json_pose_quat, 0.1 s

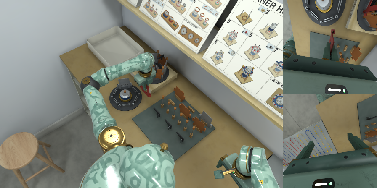R 402 -89 323, -1 0 -100, 0 100 0, 110. L 367 526 192, 0 0 -100, 98 18 0, 2. Base. Camera 21 -150 1169, 25 53 -81, 90 -45 -1
{"right": {"position": [0.402, -0.089, 0.323], "rotation": [0.003, 0.000, -1.000, 0.000], "gripper": 0.110}, "left": {"position": [0.367, 0.526, 0.192], "rotation": [0.003, 0.640, 0.769, 0.000], "gripper": 0.002}, "base": [0.000, 0.000, 0.000]}

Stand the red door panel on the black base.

{"right": {"rotation": [0.002, 0.000, -1.000, 0.000]}, "left": {"position": [0.323, 0.556, 0.181], "rotation": [0.001, 0.639, 0.769, -0.001], "gripper": 0.000}}
